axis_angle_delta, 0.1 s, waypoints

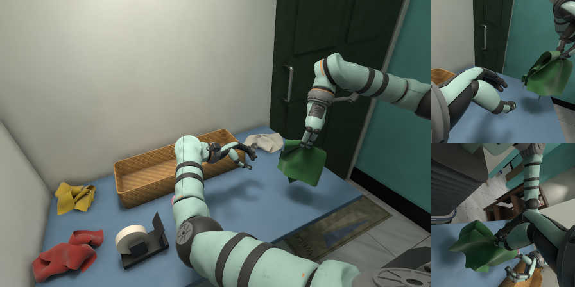R 475 -20 997, 14 10 -98, -59 81 0, 0, tips 13 30 105, 19 40 105, 4 41 105. L 577 96 915, -58 -58 -57, -67 74 -9, 33, tips 12 -17 104, 18 -62 105, 3 -62 105. Base. Camera 98 397 1370, 77 -30 -56, -42 -91 -8

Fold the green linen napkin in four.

right position: 1.1 1.7 -1.7; rotation: -0.06 0.30 -0.95 10.2; thumb: 0.2 2.4 -1.0; index: -0.3 -1.3 -0.7; middle: 0.1 -0.6 -0.3
left position: 0.2 1.1 0.3; rotation: 0.70 -0.72 0.07 5.4; gripper: 3.2; thumb: 0.0 -0.1 0.0; index: 0.0 0.1 0.0; middle: 0.0 0.1 0.0
base: 0.0 0.0 0.0
